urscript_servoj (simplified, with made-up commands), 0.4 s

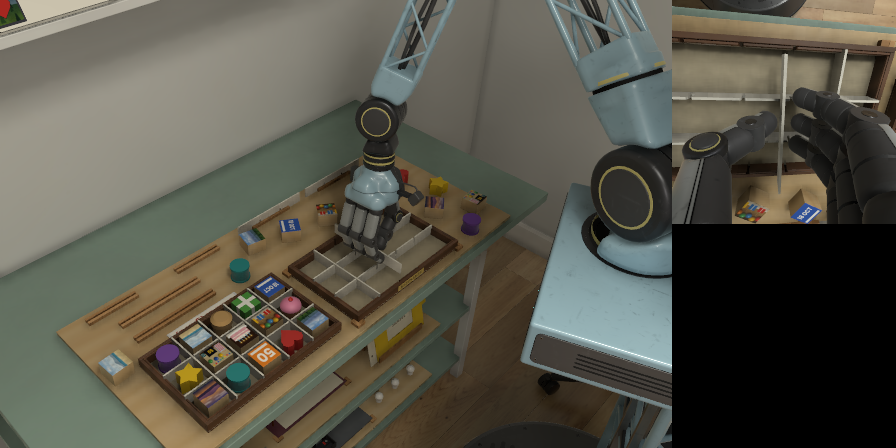R joints 37 41 23 130 -25 20 -64, 507 -100 70, -6 14 -99, 35 93 11, 14, tips 0 -20 175, 30 17 178, 0 18 178, -30 17 178. Torso joints 558. Base. Camera 170 917 987, 30 -72 -63, -92 -40 2
servoj([0.6505, 0.7104, 0.4072, 2.2610, -0.4367, 0.3432, -1.1129])
rq_move(231)
set_thumb([0.000, -0.020, 0.175])
set_index([0.030, 0.017, 0.178])
set_middle([0.000, 0.018, 0.178])
set_ring([-0.030, 0.017, 0.178])
set_torso([0.558])
set_base([0.000, 0.000, 0.0000])

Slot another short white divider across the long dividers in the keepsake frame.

servoj([0.6345, 0.6066, 0.3942, 2.3206, -0.4452, 0.2797, -1.0818])
rq_move(232)
set_base([0.000, 0.000, 0.0001])
